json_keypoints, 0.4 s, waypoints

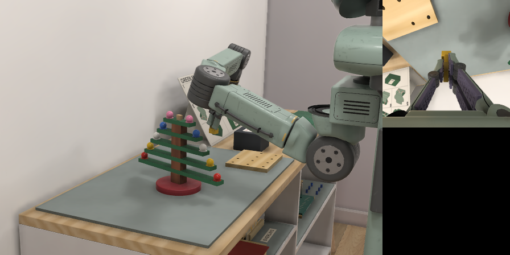R 694 -421 166, 33 -11 -94, 33 94 0, 8. Base. Camera 26 1264 585, 40 -89 -24, -91 -41 2
{"arm": {"points": [654.7, -407.4, 278.5, 689.5, -434.2, 166.0, 698.5, -408.2, 166.0]}, "base": [0.0, 0.0, 0.000]}

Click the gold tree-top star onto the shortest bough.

{"arm": {"points": [658.5, -279.2, 355.6, 694.6, -302.4, 243.1, 701.2, -283.0, 243.1]}, "base": [0.0, -0.1, 0.000]}
